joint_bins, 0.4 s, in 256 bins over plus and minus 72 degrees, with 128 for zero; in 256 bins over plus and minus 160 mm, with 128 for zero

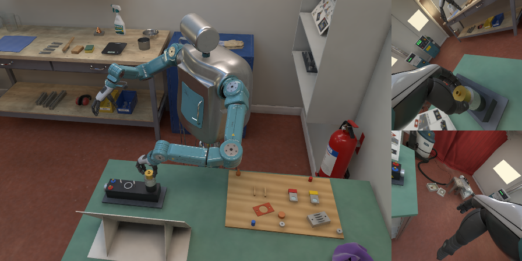R joints 29 47 -16 118 40 -90 31, 472 -315 249, 0 0 -100, 100 0 0, 96, tips 15 -12 123, 21 106 124, 4 106 125. L joints 59 48 -65 98 81 -58 -23, 476 173 179, 0 2 -100, -44 90 2, 41, tips 16 -19 125, 24 -75 126, 7 -75 126. Torso joints 447. Base. Camera 866 1157 1283, -43 -64 -64, -83 56 -1

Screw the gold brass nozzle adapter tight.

128 128 128 128 128 128 128 255 128 128 128 128 128 128 128 128 128 115 123 134 153 57 103 237 109 128 128 128 128 128 128 128 128 128 129 128 128 128
